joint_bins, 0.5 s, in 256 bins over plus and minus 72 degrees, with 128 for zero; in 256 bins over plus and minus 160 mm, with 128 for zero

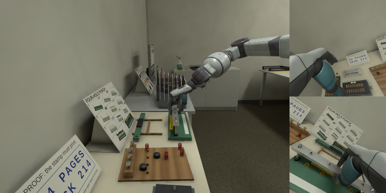R joints 107 90 -102 124 34 -48 71, 615 -480 100, 15 -2 -99, 97 -20 15, 12, tips 21 37 153, 23 84 154, 9 55 79. L joints 136 41 -72 100 76 -103 61, 725 148 589, 0 0 -100, -99 -12 0, 119, tips 22 14 152, 30 -130 154, 6 -130 154. Torso joints 451. Camera 868 541 479, -7 -96 -26, -100 8 -4

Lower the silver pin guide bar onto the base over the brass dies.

126 127 127 127 124 129 131 0 128 128 128 128 128 128 128 128 128 128 128 128 128 128 128 128 255 128 128 128 128 128 128 128 128 128 128
